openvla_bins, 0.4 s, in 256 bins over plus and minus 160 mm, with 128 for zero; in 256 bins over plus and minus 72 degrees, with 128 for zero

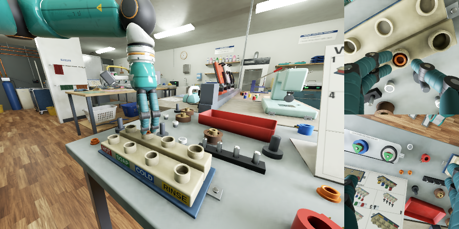R 256 -125 -40, 1 96 29, -96 -7 26, 126, tips 0 -75 146, 12 74 147, -12 74 147. L -68 27 298, 0 96 27, -45 -24 86, 27, tips 0 23 146, 12 -21 146, -12 -22 147. Base. Camera 184, 0 -96 -28

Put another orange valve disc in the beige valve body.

128 128 128 128 128 128 255 128 128 128 128 128 128 128 128 128 93 115 134 128 140 131 69 128 128 128 128 128 128 128 128 128 128 128 128
